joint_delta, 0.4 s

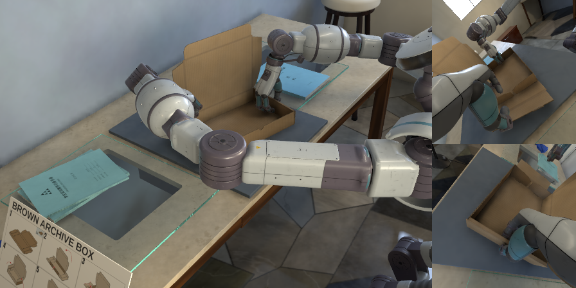R joints 111 46 -71 94 89 -82 -29, 766 -194 42, -8 -30 -95, 25 92 -30, 5, tips 22 49 151, 30 74 152, 6 76 153. L joints 129 38 -90 63 131 -81 -82, 877 201 137, 7 -9 -99, 23 97 -7, 23, tips 24 -27 133, 25 -88 135, 8 -54 93. Torso joints 281. Base. Camera -128 1264 1102, 51 -63 -59, -79 -61 -4

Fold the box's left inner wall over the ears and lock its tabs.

R498498497496496501497495t502523491i500488496m500497499 L479474517429537444468499i500501500m500499501 B500500500
